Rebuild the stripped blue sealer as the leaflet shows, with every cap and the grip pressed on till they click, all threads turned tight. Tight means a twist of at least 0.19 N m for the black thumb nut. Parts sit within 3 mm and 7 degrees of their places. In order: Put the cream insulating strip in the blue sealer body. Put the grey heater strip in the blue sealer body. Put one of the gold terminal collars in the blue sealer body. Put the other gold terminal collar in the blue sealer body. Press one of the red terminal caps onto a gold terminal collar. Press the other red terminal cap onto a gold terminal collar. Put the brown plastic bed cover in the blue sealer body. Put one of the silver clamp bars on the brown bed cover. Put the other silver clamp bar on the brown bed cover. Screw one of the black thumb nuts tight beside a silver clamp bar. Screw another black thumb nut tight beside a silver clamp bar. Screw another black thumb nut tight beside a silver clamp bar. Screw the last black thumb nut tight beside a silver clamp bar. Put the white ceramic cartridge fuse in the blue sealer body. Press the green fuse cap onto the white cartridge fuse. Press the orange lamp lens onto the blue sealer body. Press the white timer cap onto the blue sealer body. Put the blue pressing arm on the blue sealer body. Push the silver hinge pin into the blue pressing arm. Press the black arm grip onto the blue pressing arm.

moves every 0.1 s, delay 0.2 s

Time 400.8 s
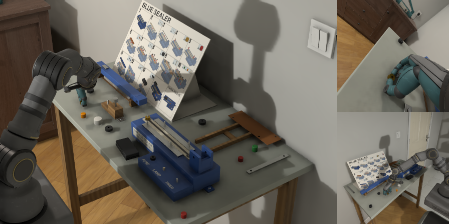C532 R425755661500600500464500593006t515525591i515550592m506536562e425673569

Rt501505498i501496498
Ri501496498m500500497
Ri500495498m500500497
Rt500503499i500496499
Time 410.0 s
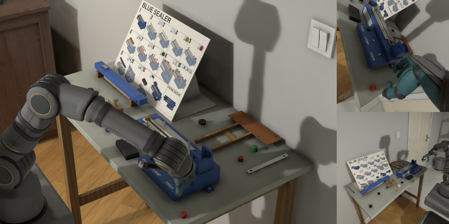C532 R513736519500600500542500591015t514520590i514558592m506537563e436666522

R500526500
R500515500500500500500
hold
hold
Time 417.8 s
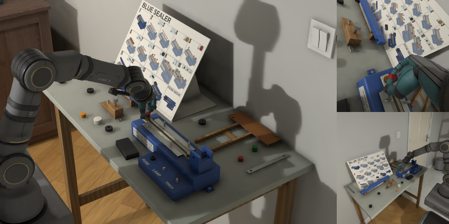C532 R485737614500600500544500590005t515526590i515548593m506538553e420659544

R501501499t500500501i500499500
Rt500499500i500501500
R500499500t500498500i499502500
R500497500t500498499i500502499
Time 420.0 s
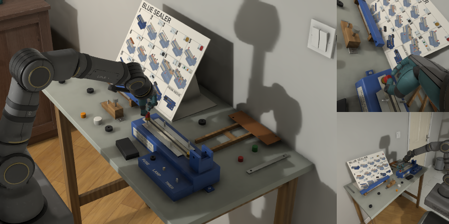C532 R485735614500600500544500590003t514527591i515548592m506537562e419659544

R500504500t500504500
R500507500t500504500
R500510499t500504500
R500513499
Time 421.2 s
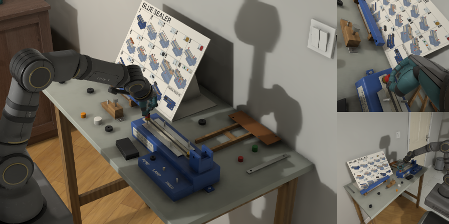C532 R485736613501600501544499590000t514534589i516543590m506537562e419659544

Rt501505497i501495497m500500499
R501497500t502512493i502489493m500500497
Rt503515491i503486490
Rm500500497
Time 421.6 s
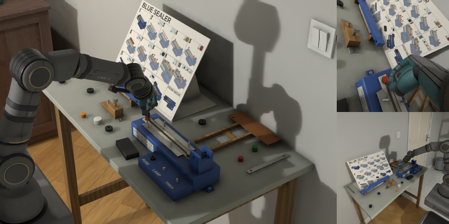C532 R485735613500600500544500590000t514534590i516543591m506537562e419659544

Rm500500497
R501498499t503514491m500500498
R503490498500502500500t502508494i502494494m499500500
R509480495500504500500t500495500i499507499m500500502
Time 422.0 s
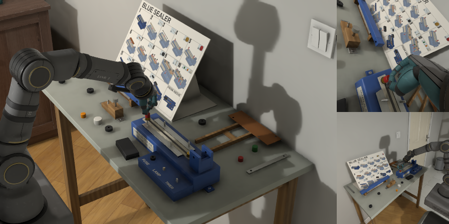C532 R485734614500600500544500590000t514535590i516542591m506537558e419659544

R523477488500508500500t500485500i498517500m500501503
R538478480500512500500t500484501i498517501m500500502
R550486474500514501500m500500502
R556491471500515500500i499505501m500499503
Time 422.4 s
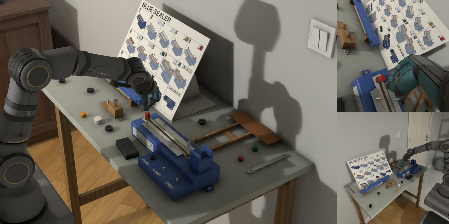C532 R488729612500600500548500588000t514530590i515549590m506537559e418658543

R559496469500515500500
R560499469500514500500i500500501
R560500468500514500500i500499500
R560501469500513499500
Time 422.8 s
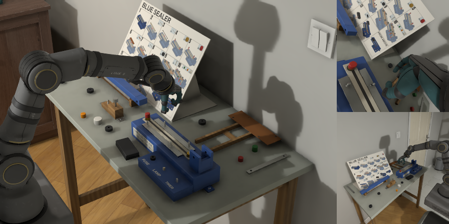C532 R509725602500600500564500577017t514519590i514561592m505537563e428662545

R560503469500514499500
R559505469500515499500
R558510469500517500500
R557515470500518499500
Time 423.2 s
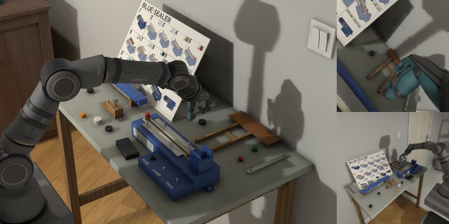C532 R527726593500600500574500568017t514519590i514560592m505537563e437668546

R554525472500518499500
R548533476500516499500
R536538481500514499500
R524539487500511499500
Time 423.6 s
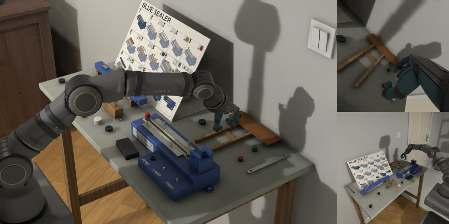C532 R548732581499600500587501549017t514519590i514560592m505537563e452685548

R513532493500508499500
R506523497500506499500
R502513499
hold
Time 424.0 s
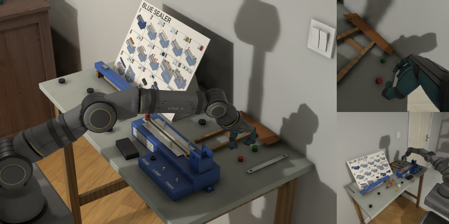C532 R556743577500600500592500539017t514519590i514560592m505537563e457693548

hold
hold
hold
hold
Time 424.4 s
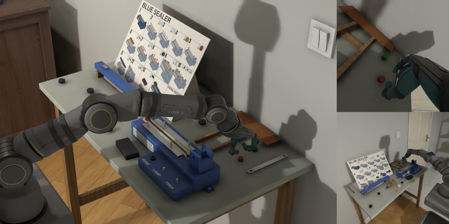C532 R557747577500600500593500536017t514519590i514560592m505537563e457693549

hold
R500499501
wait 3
R498509502
R498518504
R498523505
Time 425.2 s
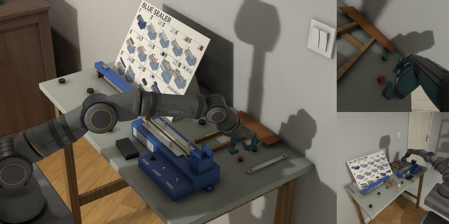C532 R557747577500600500593500536017t514519590i514560592m505537563e457693549

R499521503
R499514501
hold
hold
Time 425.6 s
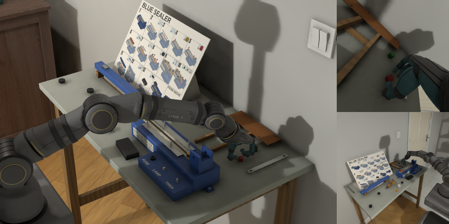C532 R556754579500600500593500536017t514519590i514560592m505537563e457694550

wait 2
Rt500505500i500495500
hold
Ri500495500
Ri500495500
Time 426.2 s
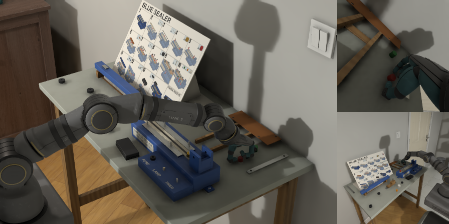C532 R556755579500600500593500536013t514521590i514557592m505537563e457694550

Rt500502500i500495500
Ri501495500
Rt501503500i501495500
Rt500499500i500499499
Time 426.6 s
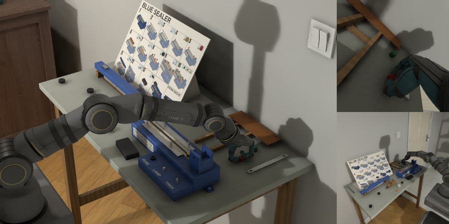C532 R556755579500600500593500536008t514524590i515552592m506537563e457694550

Rt500502499i500497498m500500499
Rt500504498i501495497m500500497
Ri501496498
Rt501506498i501495498m500500497
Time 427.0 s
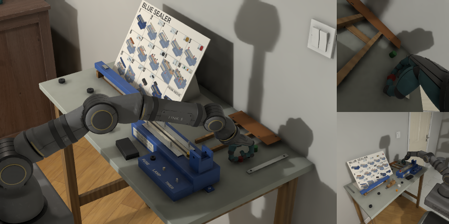C532 R556755579500600500593500536006t514524591i515550592m506537563e457694550

Rm500500497
Ri501494498
Rm500500497
hold
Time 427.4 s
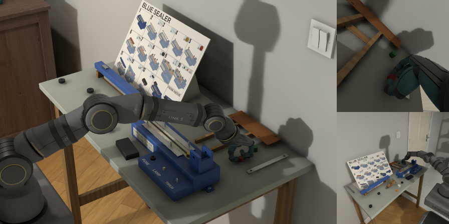C532 R556755579500600500593500536005t515525590i515550592m506537558e457694550

R500498500t501507497i501493496m500500497
R500488500t501512495i502488493
R500475500500499500500t502515493i503485491
R497459498500497500500t502515492i503485490m500501498
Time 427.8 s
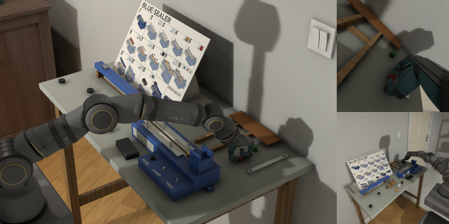C532 R556755579500600500593500536005t515526590i515549592m506537555e457694550

R492447497500495500500t501512494i502488493
R481442493500493500500t501508497i502492496
R470444490500492501500
R456456485500492501500i496493495
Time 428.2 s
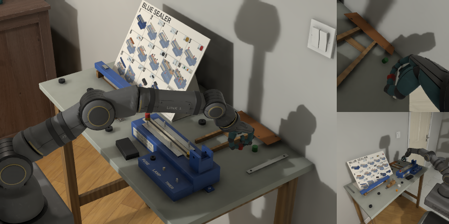C532 R554741578500600500592500539004t514526590i520548592m506538553e455691549

R445470482500493501500t503509496i499491494e450443486
R437486480500493500500t503511495i501489493e445447484
R435498479500493500500t502513494i502488492
R440510480500493501500t502514493i502486491
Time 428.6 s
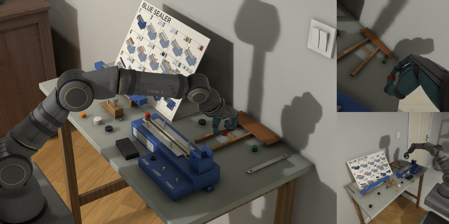C532 R540726573500600500588500547005t515526591i515549593m506538553e444673545

R449518483500494501500t502515492i501485490
R466522488500495501500t503516492i501484489
R481523493
R493516497t503514493i502486491
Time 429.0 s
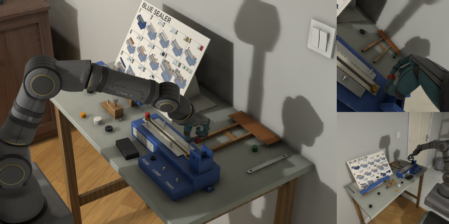C532 R520729567501600501584499554005t514526590i517549593m506538553e427661538

Rt502510495i502490494
R500503500t501508496i502492495
hold
Rt500508497
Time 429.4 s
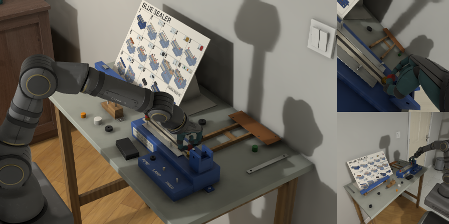C532 R517734566500600500583500556005t516526591i515549593m506538553e425659537

hold
R500500500497500498500
R500500500492500494500
R500501501488500490500
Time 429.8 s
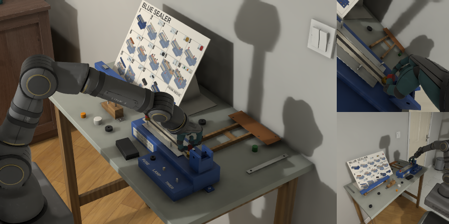C532 R517735566500600500583500556005t515526591i516549592m506538553e425660537

R500501501486500488500
R500501501486500487500
R500501501486500487500
R500501501489500490500
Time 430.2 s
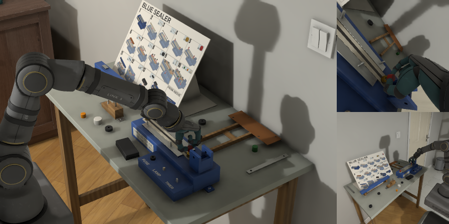C532 R517735565511598487583498556005t515526591i516549592m506538553e422659539

R500502501
R500504500
R500506500499500499500
R500505500
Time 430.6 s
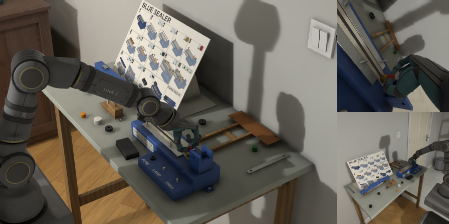C532 R517736565522595476583495556005t515526591i516549592m506538553e419658541

R501503500
hold
hold
hold
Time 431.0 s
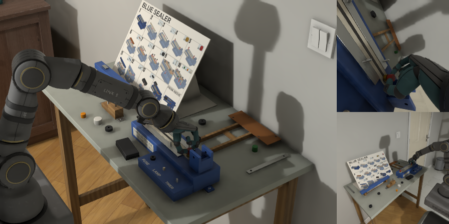C532 R517737565522594475583495556005t515526591i516549592m506538553e419658542

R500500500t501506498i501494497
R500501500t500502499i500498499
Rt500499500i500501500
R500499500t500498500
R501496500t500498500i500502500
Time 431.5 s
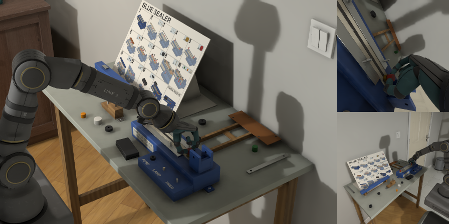C532 R517737565522594475583495556005t515526591i516549592m506538553e419658542

R501493499t500497500i500503500
R501490499t499495500i499507500m500500501
R500488499t499497500i499506499m500499505
R500491500t499500500m500498506
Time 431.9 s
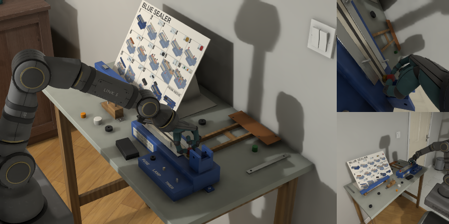C532 R517736565522594475583495556010t515522591i516552593m506538553e419658541

R500495500i499501499m500499506
Rm500500505
hold
hold
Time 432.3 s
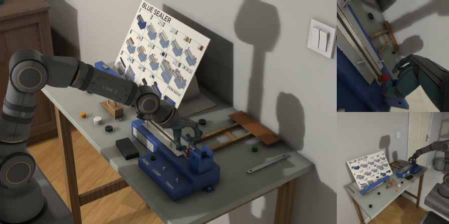C532 R517733565522594475583495556013t514521591i515557592m506536559e418658541

R501501500504500503500t500505500i500495500
R501502499507500507500
R501502499510499509500i500495500
R501502499510499510500i501495500
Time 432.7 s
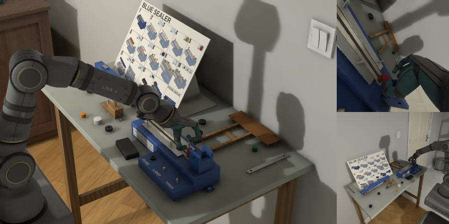C532 R517733565521595477583495556009t514523591i515555592m506536562e419658540

R501502499511499509500i501495500
R501502499511500509500t500502500i500495500
R501502500511500509500t500503500i500495500
R501502500510500509500i500495500
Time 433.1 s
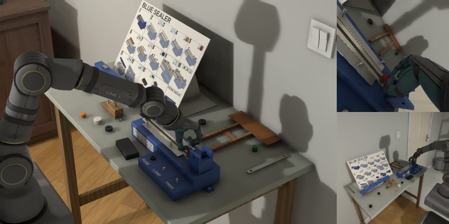C532 R517734565511599487583498556004t514526591i515550592m506536562e421658539

R501503500507499507500t501504500i501495500
R500506499t500504500
R500508499t500504500
R500511499t500504500
